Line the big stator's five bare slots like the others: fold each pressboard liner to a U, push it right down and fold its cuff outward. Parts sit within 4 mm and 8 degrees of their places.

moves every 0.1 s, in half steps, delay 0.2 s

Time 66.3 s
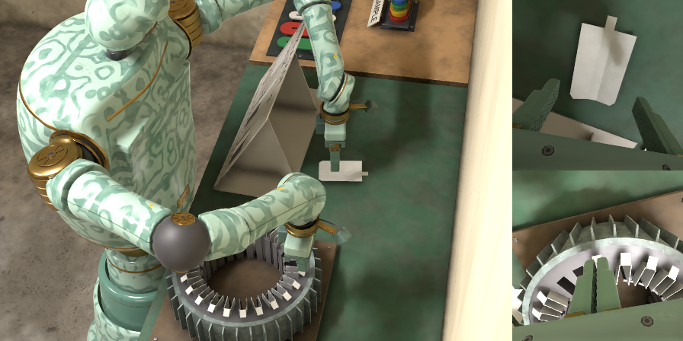C547 R507834494500600500475500403002e458754448 L529856592500600500491500400082e510766653

hold
hold
L498528500
L498558500
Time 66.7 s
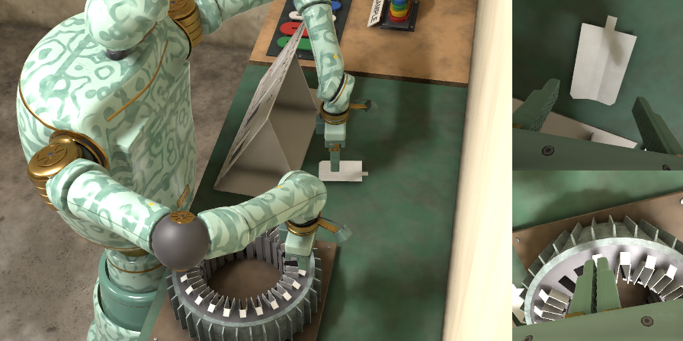C547 R507834493500600500475500403002e458753449 L529856592500600500491500400082e510766653

L498564500
L498552500500500498496
L498536500
L500522500
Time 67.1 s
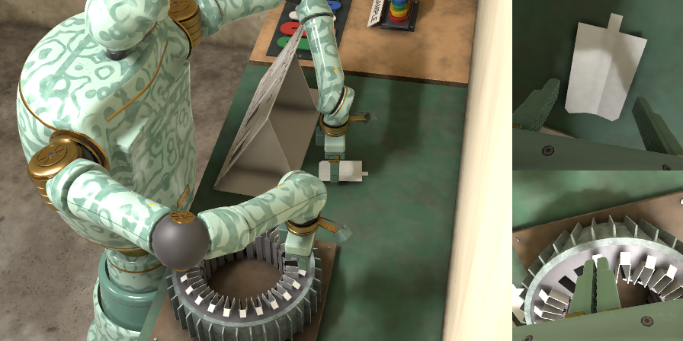C547 R507834493500600500475500403002e458753448 L529867592500600500491500400080e512771651

L500510500500500500500
hold
hold
L500502500500500500492
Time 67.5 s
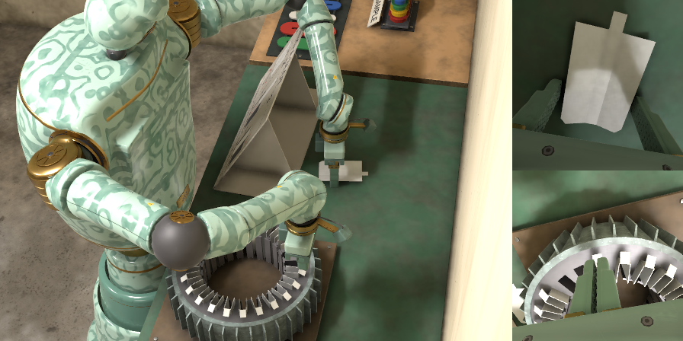C547 R507834494500600500475500403002e458753449 L529871592500600500492500400078e512774649

hold
hold
L500502500500500500497
L500502500500500500493
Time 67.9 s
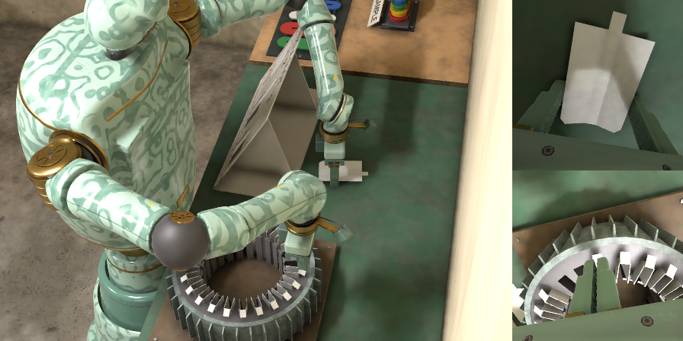C547 R507834494500600500475500403002e458753449 L529871592500600500491500400070e513774649

L500496500
L500492502500500500492
L500484502
L498480500498500500492
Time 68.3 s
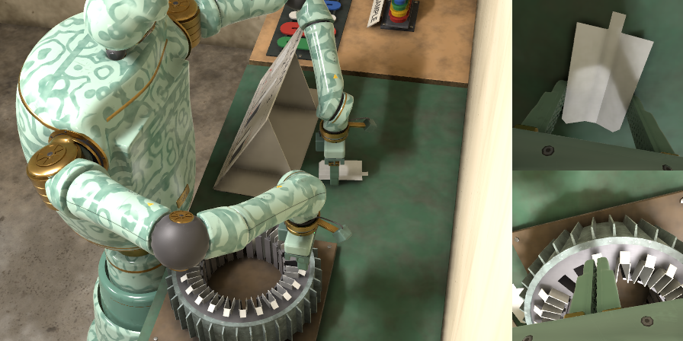C547 R507834494500600500475500403002e458753449 L529870592500600501491501400062e513773649

L498478498
L500484500500500498492
hold
L500498500500500500497
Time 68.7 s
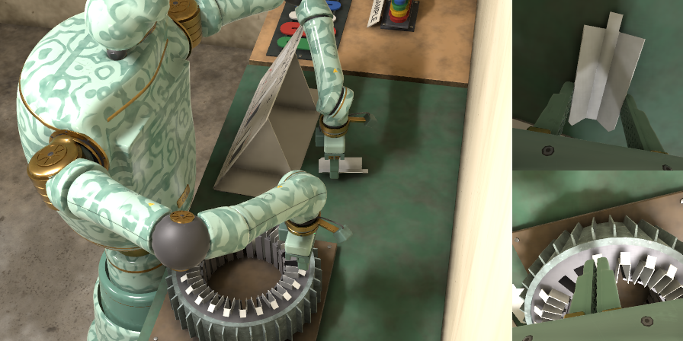C547 R507834494500600500475500403002e458753449 L529866592500600500491500400043e512771651

hold
L498498500500500500492
hold
L498498500500500500492
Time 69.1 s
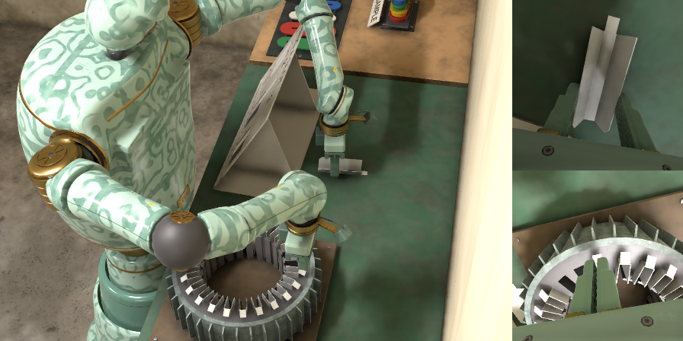C547 R507834494500600500475500403002e458753448 L529866592500600500491500400032e512771651

hold
L500500500500500500492
hold
L500500500500500500493
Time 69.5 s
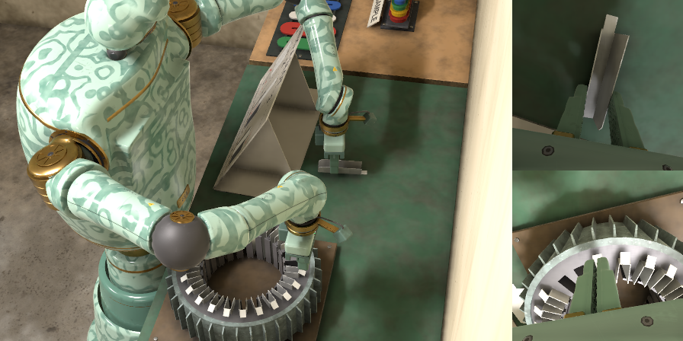C547 R507834493500600500475500403002e458753449 L529866592500600500491500400017e512771651

hold
L498498500500500500496
hold
L498500500500500500497
